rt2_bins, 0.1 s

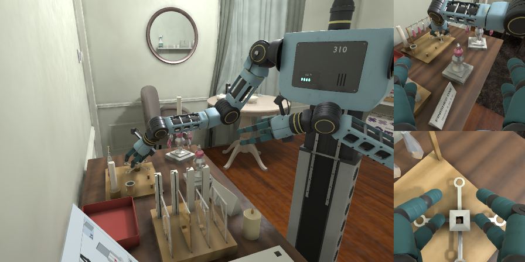R 454 -616 842, 22 -59 -77, -94 -35 0, 40, tips 19 -28 131, 19 28 131, -19 28 131, -19 -28 131. L 286 -132 1054, 8 -92 -37, -100 -9 0, 112, tips 19 66 131, 19 -66 131, -19 -66 131, -19 66 131. Base. Camera 926 262 1306, -66 -68 -32, -71 70 0

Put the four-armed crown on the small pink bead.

0 128 128 128 128 128 128 166 128 130 128 128 126 128 128 126 128 128 130 128 128 128 128 128 128 128 0 128 128 128 128 128 128 128 128 128 128 128 128 128 128 128
